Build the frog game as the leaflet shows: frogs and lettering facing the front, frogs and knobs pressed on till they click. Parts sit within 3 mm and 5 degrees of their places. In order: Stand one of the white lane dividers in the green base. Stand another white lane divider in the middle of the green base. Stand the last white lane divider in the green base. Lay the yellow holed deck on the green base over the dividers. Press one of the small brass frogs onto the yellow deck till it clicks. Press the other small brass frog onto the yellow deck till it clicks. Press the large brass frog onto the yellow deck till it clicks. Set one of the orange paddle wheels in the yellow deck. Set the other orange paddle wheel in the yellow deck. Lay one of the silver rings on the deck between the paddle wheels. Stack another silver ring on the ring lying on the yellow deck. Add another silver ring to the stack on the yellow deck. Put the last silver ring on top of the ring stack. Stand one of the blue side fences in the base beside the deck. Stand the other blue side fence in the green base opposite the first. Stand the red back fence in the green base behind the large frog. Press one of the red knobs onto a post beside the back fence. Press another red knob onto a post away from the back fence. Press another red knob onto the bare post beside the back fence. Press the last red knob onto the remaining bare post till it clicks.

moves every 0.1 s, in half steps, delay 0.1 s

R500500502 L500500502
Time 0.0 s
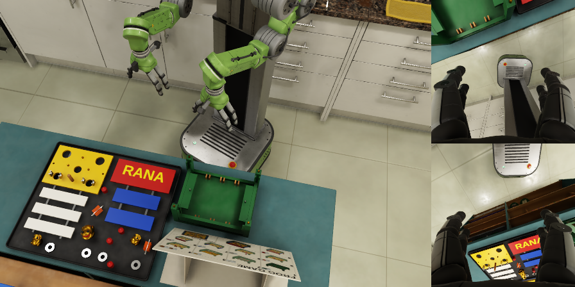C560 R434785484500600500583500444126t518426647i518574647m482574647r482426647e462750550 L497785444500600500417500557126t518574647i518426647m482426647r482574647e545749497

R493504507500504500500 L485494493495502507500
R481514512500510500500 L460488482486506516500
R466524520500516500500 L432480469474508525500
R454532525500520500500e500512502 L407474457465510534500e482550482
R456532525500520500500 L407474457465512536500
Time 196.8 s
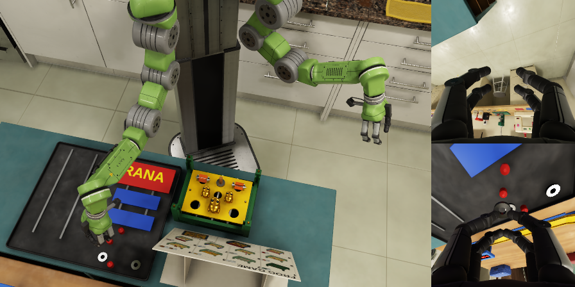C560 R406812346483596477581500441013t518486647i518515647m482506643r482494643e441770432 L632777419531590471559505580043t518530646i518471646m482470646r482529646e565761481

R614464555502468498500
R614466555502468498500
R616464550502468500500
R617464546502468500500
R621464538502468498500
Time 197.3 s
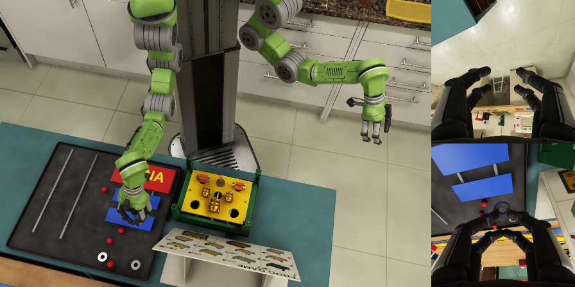C560 R437803359490596473594500467013t518486647i518515647m482506643r482494643e451772447 L632777419531590471559505580043t518530646i518471646m482470646r482529646e565761481

R622464530502468498500
R623464523502468498500
R623466521502468498500
R620466532502468498500
R615464546502468498500
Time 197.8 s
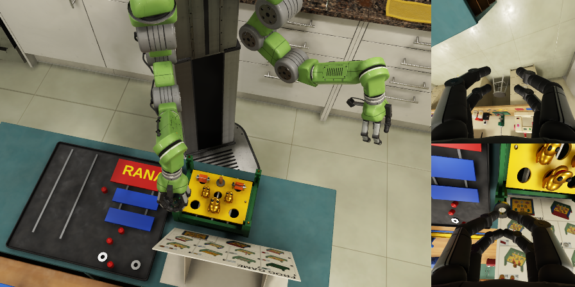C560 R470794366498596472600500495013t518486647i518515647m482506643r482494643e457769450 L633777418531590471559505580043t518530646i518471646m482470646r482529646e565761481

R607464563500470498500
R600468576500470498500
R593480587502470500500
R584500590502472500500e491484549 Le500502500
R566542576502478498500e483504550
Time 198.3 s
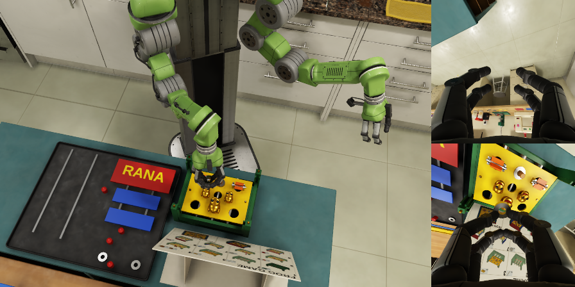C560 R497788385505596473598501521013t518486647i518515647m482506643r482494643e458765460 L633777419531590471559505580043t518530646i518471646m482470646r482529646e565762481

R546576556502484498500
R523580532
R509560511500496498500
R500538502
R498518502t500510496i500485494m500496498r500504498
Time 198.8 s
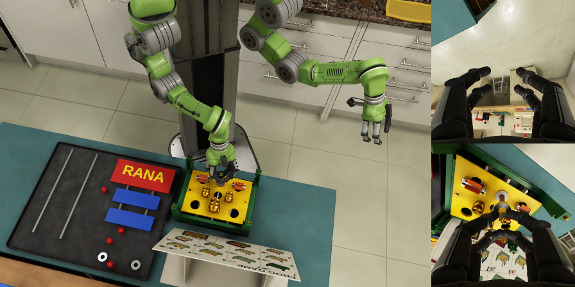C560 R503805392508596474596500529013t518486647i518515647m482506643r482494643e455773466 L633777418531591471559505580043t518530646i518471646m482470646r482529646e565762481

Rt500508497i500487495m500498499r500502499
R498502502t500506498i500490496m500501500r500499500
hold
Rm500499500
Rr500501500
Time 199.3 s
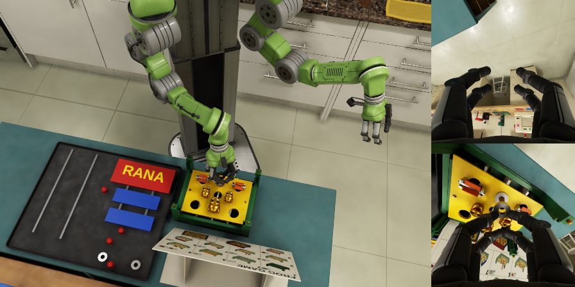C560 R503806393508596474596500529013t518486647i518515647m482507644r482493644e454773467 L633777419531590471559505580043t518530646i518471646m482470646r482529646e565762481

R498500502
R498500502502500502500e505508493
R500504496515500505500
R501508492527500509500
R501510492521500508500t500507497i500490496m500498499r500502499
R500514498
